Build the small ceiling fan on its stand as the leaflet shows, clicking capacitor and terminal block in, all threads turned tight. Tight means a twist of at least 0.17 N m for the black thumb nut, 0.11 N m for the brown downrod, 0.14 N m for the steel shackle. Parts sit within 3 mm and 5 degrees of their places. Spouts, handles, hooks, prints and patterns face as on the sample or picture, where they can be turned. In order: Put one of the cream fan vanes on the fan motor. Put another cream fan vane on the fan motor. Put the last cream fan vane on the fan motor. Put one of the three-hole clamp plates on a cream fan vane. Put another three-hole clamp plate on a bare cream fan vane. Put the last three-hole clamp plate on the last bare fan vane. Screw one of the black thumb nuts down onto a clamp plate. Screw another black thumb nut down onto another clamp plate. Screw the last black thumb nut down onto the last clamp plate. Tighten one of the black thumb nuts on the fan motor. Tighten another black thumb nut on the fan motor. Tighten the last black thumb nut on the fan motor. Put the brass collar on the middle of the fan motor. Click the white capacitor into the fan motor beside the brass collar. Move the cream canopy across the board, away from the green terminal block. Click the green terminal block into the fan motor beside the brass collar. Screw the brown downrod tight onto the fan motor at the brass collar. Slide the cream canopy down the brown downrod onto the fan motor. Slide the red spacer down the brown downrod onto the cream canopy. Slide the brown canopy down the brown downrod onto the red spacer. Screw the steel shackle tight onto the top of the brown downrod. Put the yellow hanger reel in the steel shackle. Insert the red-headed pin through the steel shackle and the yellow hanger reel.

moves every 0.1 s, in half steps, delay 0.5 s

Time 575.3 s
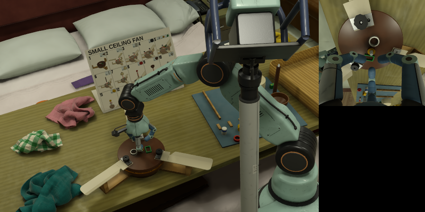C540 R464789538506600508502492600030t500477633i520512633m480511633e531682513

Rt500488497
hold
hold
R509486504500504500500t500506501i494496500m506496500
R520472508500508500500t500515500i490494500m511493500
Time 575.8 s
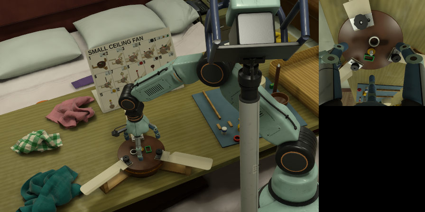C540 R464789538506600508502492600139t500424648i567539648m432539648e531682513

R545476518499510502500t500513500i491494500m511494500
R564490528499512502500t500509499i491495499m510494500
R575496532499514502500t500505500i491495500m510494500
R577498533499512502500t500504500i491495500m510494500
R574498530499510502500t500505500i490494500m510494500
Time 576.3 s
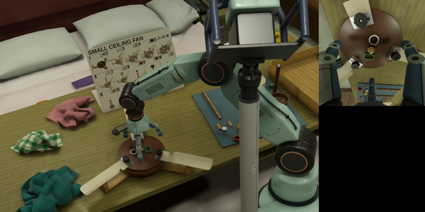C540 R466786539506600507505492600134t500425647i565538647m435537647e533680513

R569498528497510501500t500506500i490494500m510494500
R562500527498510499500t500507500i490494500m510494500
R559504526500508500500t500508500i490494500m510494500
R558506523500508500500t500509500i490494500m510494500
R556508522500508500500t500509500i490494500m510494500
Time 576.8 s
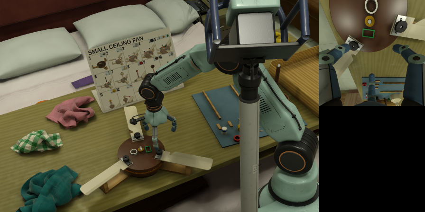C540 R485785547504600506516493599104t500437647i551530647m451528647e546672515

R552510521500508500500t500509500i489494500m511494500
R548510519499508502500t500511500i489494500m511494500
R548510519499508502500t500512500i489494500m511494500
R546510521500506500500t500512500i489494500m509495500
R544512520500506500500t500512500i495497500m505497500
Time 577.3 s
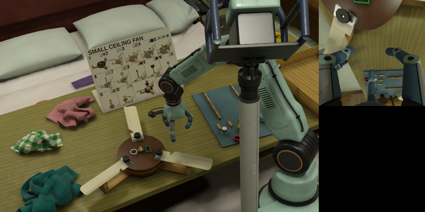C540 R501786554504600505524495597073t500449647i536521647m465520647e554667517

R543512517500506500500t500513500i495497500m504498500
R543512517500506500500t500507499i498499499m501499499
R540512518500506500500t500507497i487492495m512493495
R539514516498506499500t500504500i499499500m501500500
R537514515499506502500t500507498i492495496m508495497
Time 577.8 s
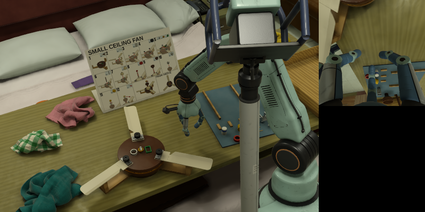C540 R514789560503600504530495595040t500466647i522513647m479512647e560666519

R537514515499506502500t500514495i486492492m514492492
R537512515500506500500t500500501i504502502m496502502
R535512514500506500500
R533514513500506500500i512507505
R533514513500506500500
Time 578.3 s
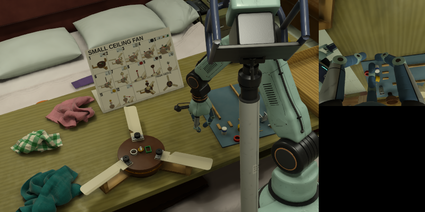C540 R525793564502600503536497593022t500478646i515509645m485509645e563666522

R532514513500506500500
R530512512500504500500
R529512514500506500500
R528512511498506499500
R528512511497506501500
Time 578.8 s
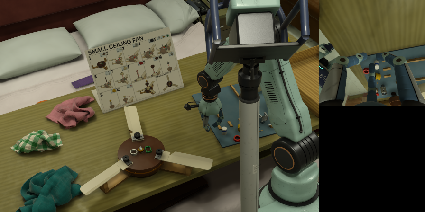C540 R534796568502600502541497591027t500478646i519511646m482510647e566666525

R526510510499506502500
R524510510500508500500
R522510509500508500500
R519508507500508500500
R517508507499508502500
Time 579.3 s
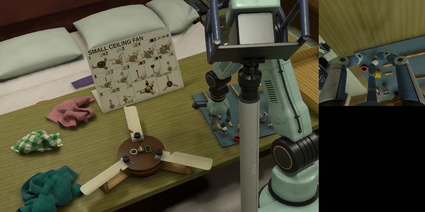C540 R542800571501600501546499589028t500478647i520511646m481511647e568667528

R513506505499508502500
R507504503500506500500
R504502501500504500500
hold
hold
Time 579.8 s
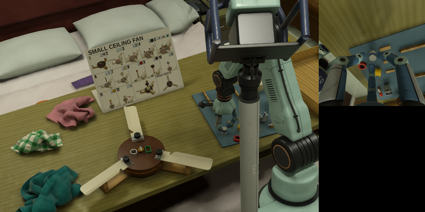C540 R548802574500600501553499585028t500478647i520511646m481511647e570668530

hold
hold
hold
R500506500
R498514499
R498520499
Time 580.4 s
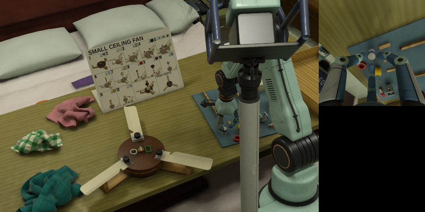C540 R549803574500600500555500583028t500478647i520511646m481511647e570669531

R501518498
R501514498
R500512500
hold
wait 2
Rt500505500i496498500m505497500
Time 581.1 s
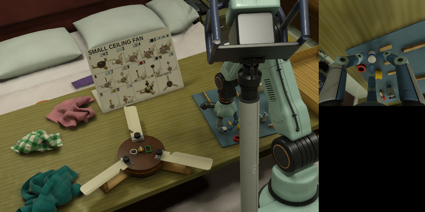C540 R549806574500600500555500583028t500478647i520511646m481511647e569671534

hold
Rt500505500m505497499
Rt500505500i496498500m505497499
Rt500505500i496498500m505497500
Rt500501500i499500500m501499500
Rt500511494i486492492m514492491
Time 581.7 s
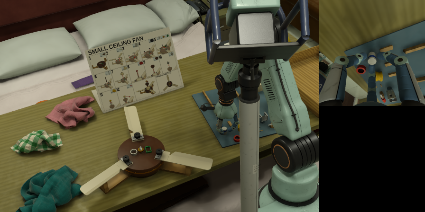C540 R549808574500600500555500583025t500480647i518510646m483510647e568671534

Rt500521487i474485481m527485479
Rt500528481i466480472m534480470
Ri467481473m533481472
Rt500526483
hold
hold
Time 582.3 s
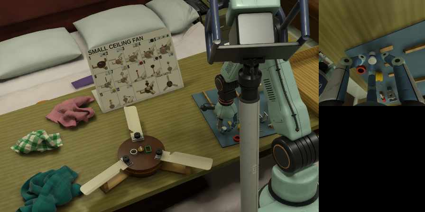C540 R549808574500600500555500583016t500485647i515509646m487507646e568671534

R500480500
R494460498500498500500
R474446490500486500500
R450444480500474500500
R419458470500468500500
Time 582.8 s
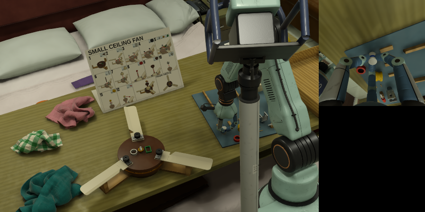C540 R548808574500600500555500583014t500486645i514509646m488507646e568671534

R398474459498464499500
R389480455498462499500
R389482455500462500500
R391482456499462502500
R389482455499460502500
